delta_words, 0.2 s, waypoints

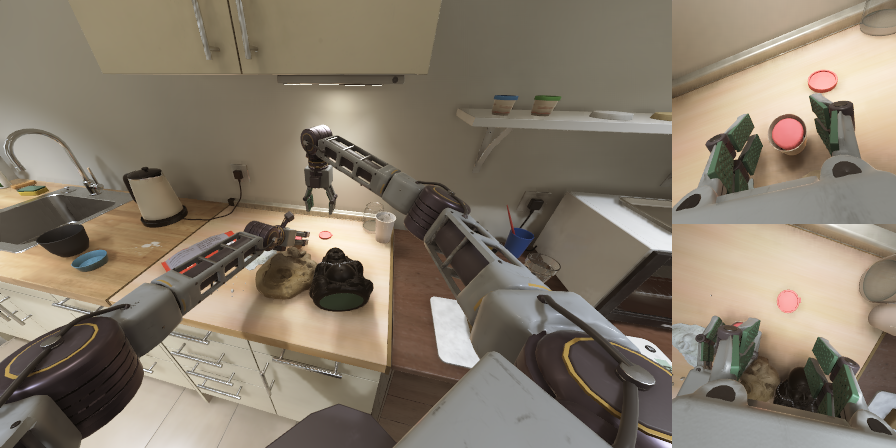R -54 389 702, 1 100 3, 97 0 -24, 70. L -151 508 683, 25 58 78, 95 1 -31, 74. Camera 1468, 0 55 83, 100 0 0

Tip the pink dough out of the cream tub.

R right 0 L away 1 tipaway 0 close 40
